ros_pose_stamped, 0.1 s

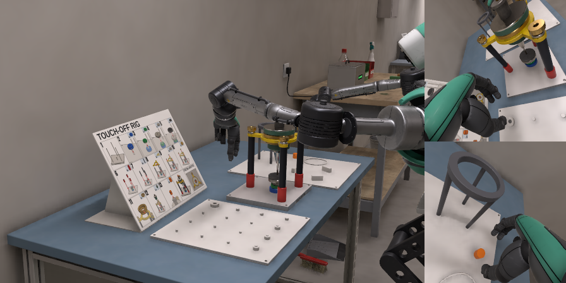R 616 -444 75, 1 0 -100, 99 -16 1, 57, tips 15 11 124, 24 83 126, 7 82 126, -10 40 66, -22 39 60. L 590 205 172, 0 0 -100, -34 94 0, 33, tips 15 -23 124, 24 -71 125, 6 -71 125, -10 -40 66, -21 -39 59. Base. Camera -87 1592 587, 46 -86 -24, -88 -47 1
right_pose: {position: {x: 0.6156, y: -0.4435, z: 0.0747}, orientation: {x: 0.763, y: 0.646, z: 0.002, w: 0.002}}
right_gripper: {position: 0.0566}
right_thumb: {thumb_x: 0.0151, thumb_y: 0.0109, thumb_z: 0.1243}
right_index: {index_x: 0.0240, index_y: 0.0826, index_z: 0.1256}
right_middle: {middle_x: 0.0068, middle_y: 0.0824, middle_z: 0.1257}
right_ring: {ring_x: -0.0099, ring_y: 0.0405, ring_z: 0.0658}
right_little: {little_x: -0.0215, little_y: 0.0387, little_z: 0.0598}
left_pose: {position: {x: 0.5905, y: 0.2051, z: 0.1722}, orientation: {x: -0.171, y: 0.985, z: 0.000, w: 0.001}}
left_gripper: {position: 0.0331}
left_thumb: {thumb_x: 0.0151, thumb_y: -0.0227, thumb_z: 0.1244}
left_index: {index_x: 0.0238, index_y: -0.0705, index_z: 0.1250}
left_middle: {middle_x: 0.0060, middle_y: -0.0709, middle_z: 0.1250}
left_ring: {ring_x: -0.0098, ring_y: -0.0403, ring_z: 0.0660}
left_little: {little_x: -0.0211, little_y: -0.0389, little_z: 0.0593}
base: {forward: 0.0000, left: 0.0000, turn_left: 0.000}

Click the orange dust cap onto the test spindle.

right_pose: {position: {x: 0.6168, y: -0.4437, z: 0.0734}, orientation: {x: 0.763, y: 0.646, z: 0.002, w: 0.002}}
right_gripper: {position: 0.0571}
right_thumb: {thumb_x: 0.0151, thumb_y: 0.0110, thumb_z: 0.1243}
right_index: {index_x: 0.0239, index_y: 0.0832, index_z: 0.1256}
right_middle: {middle_x: 0.0068, middle_y: 0.0823, middle_z: 0.1256}
right_little: {little_x: -0.0211, little_y: 0.0392, little_z: 0.0595}
left_gripper: {position: 0.0326}
left_thumb: {thumb_x: 0.0151, thumb_y: -0.0223, thumb_z: 0.1245}
left_index: {index_x: 0.0237, index_y: -0.0706, index_z: 0.1249}
left_middle: {middle_x: 0.0062, middle_y: -0.0706, middle_z: 0.1249}
left_ring: {ring_x: -0.0099, ring_y: -0.0404, ring_z: 0.0657}
left_little: {little_x: -0.0209, little_y: -0.0396, little_z: 0.0586}
base: {forward: -0.0001, left: 0.0000, turn_left: 0.000}
